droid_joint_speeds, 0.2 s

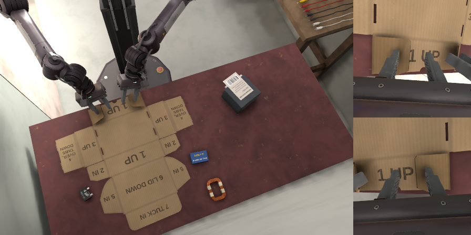R joints -4 28 -26 98 -41 -49 64, 417 -122 876, 30 25 -92, 20 -96 -20, 44. L joints -4 19 -45 99 -4 -53 70, 394 -8 881, 41 -29 -87, 19 -90 39, 44. Torso joints 916. Base. Camera 899 67 1975, -33 9 -94, 18 98 3

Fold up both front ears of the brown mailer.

[0.02, -0.07, -0.16, -0.26, 0.30, 0.21, -0.20, 0.60, -0.05, -0.09, 0.07, -0.34, -0.07, 0.61, 0.04, 0.60, 0.000, 0.000, 0.000, 0.00]
